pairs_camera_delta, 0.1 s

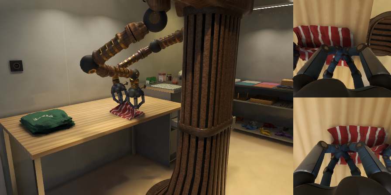R -214 47 1801, 23 94 26, 2 26 -97, 5, tips 0 -14 174, 13 -2 172, -2 11 172, -7 -2 170. L -85 77 1665, 3 90 44, 100 -4 0, 5, tips 0 13 173, 9 3 171, 0 -12 173, -15 0 174. Base. Camera 1319, 0 -98 -22

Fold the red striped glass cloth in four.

R: position x=+6 y=+8 z=+7 rotation rx=-0.4 ry=-0.5 rz=+2.1 grip=-5 thumb thumb_x=+0 thumb_y=+21 thumb_z=-15 index index_x=-31 index_y=+2 index_z=-23 middle middle_x=+2 middle_y=-30 middle_z=-23 ring ring_x=+24 ring_y=+1 ring_z=-19 | L: position x=+4 y=+8 z=+7 rotation rx=-1.7 ry=-0.2 rz=+0.6 grip=-5 thumb thumb_x=+0 thumb_y=-18 thumb_z=-13 index index_x=-28 index_y=-3 index_z=-22 middle middle_x=+0 middle_y=+30 middle_z=-24 ring ring_x=+33 ring_y=+0 ring_z=-25
